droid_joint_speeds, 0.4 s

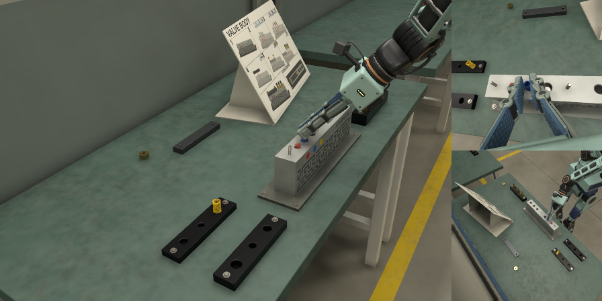R joints -81 49 -58 139 144 44 60, 470 242 970, 60 32 -74, 48 -88 1, 13. Torso joints 441. Base. Camera -35 918 1410, 65 -56 -51, -67 -74 -5

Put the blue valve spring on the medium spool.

[0.02, 0.06, 0.03, -0.01, 0.05, 0.04, -0.01, 0.80, 0.000, 0.000, 0.000, 0.000]
